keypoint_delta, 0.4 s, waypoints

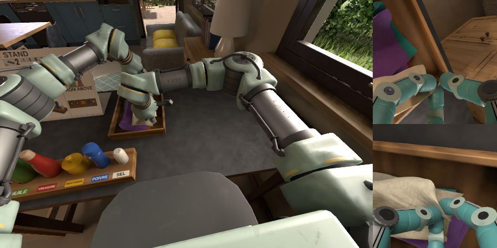R -161 420 418, -10 90 43, -34 38 -86, 0, tips 0 0 139, 10 8 148, -7 6 146. L -220 339 613, 6 81 58, -24 -55 80, 5, tips 0 15 147, 8 -3 146, -8 -3 146. Base. Head -10 48. Camera 477, 0 75 66, 100 0 0

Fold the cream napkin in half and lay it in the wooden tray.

R502499499t500505497i494494496m504497497 L498502508501503496499497504t500499500i496500498m503501499 B500500500 E500500
